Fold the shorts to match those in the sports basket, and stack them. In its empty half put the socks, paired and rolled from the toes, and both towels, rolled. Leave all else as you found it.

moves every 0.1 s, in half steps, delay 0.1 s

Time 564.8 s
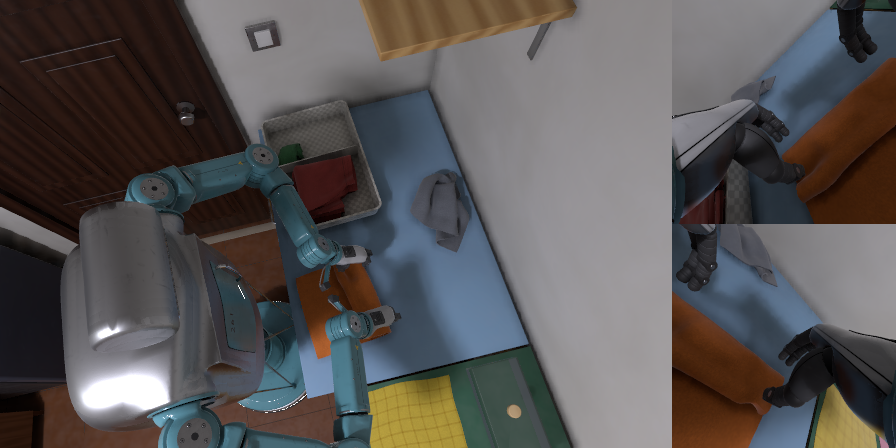C568 R510792291492600497594509532050t515514624i521579625m504579625e490725213 L494792333492600497406491468050t515486624i521421625m504421625e432732386

hold
hold
R502506501t500504500i500497500m500497500 L504508501t500497500i500503500m500503500
R504514501499500497500i500499500m500499500e502500507 L508516502i500502500m500501500
R506524502t500510499i500495500m500497500 L510524503501502498500t501491499i500505499m500503499
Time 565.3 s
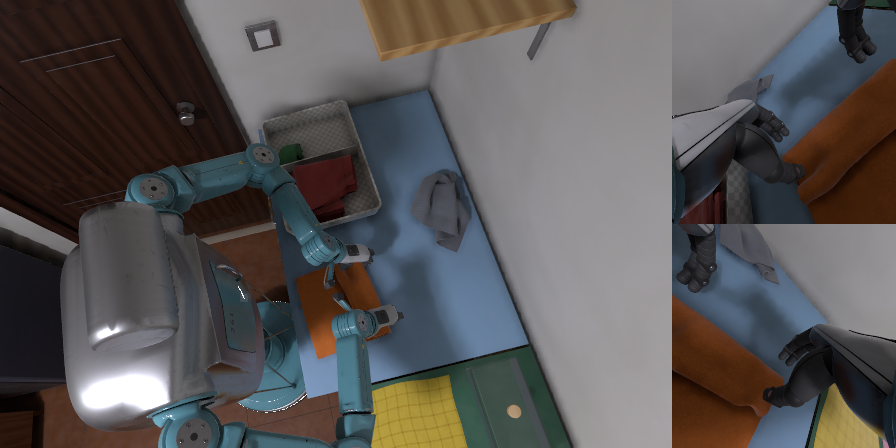C568 R511793292490599497594511532047t515516624i521578625m504578625e490725214 L495793333490599497406490468048t515485624i521422625m504422625e432733385

R508528502501500496500t500502500i500497500m500497500 L510528503t500497500i500503500m500503500e501504496
R504532501t500506499i500495499 L508532502t500494500i500505500m500503500e500506494
R503534499t500498500i500499500 L504532501t499501500i500501500m500501500e498510493
R500536500m500499500 L500534500t500497500i500502500m500501500e494512492
R500534500 L499534502501500498500t500502500i500499500e494512492
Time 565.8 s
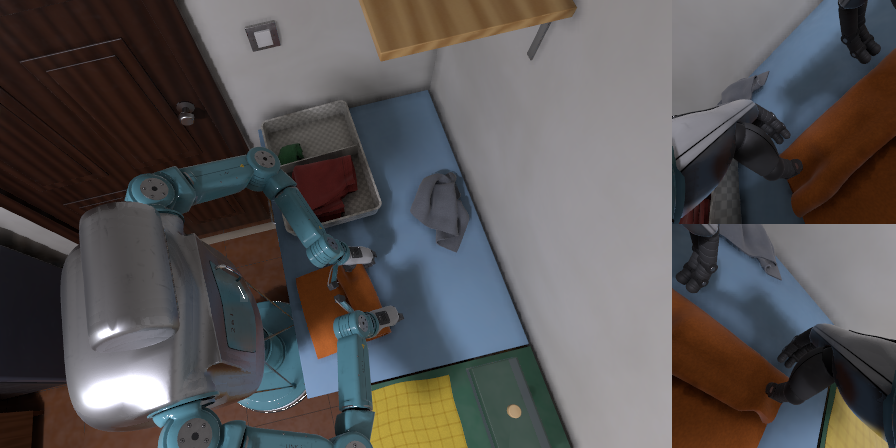C568 R512801292492600497594509532037t516522624i521574625m504575625e489729215 L496801333491600497406491469038t515479624i521427625m504425625e432735383

R499528502 L500528500
R500520500 L500522500
R500510500
L500504500
hold
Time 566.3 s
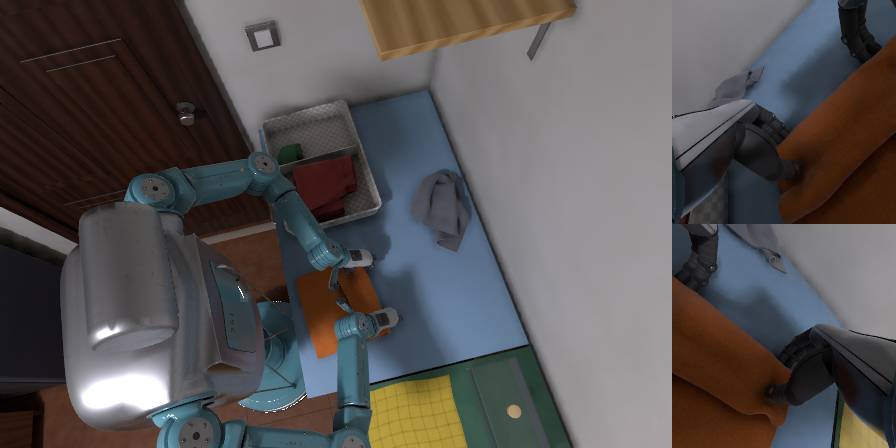C568 R512806292492600497594509532039t515520624i521574625m504574625e488731216 L497806334492600497405491469039t515480624i521426625m504426625e432737382

Rt500499501 Lt500501500
hold
hold
L500502500
L500504500t500501501
R501504498t500498500
Lt500502501
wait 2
R498502499t500505500i500495500m500495500 L498502499t500495500i500505500m500504500
R496502499 L496502499
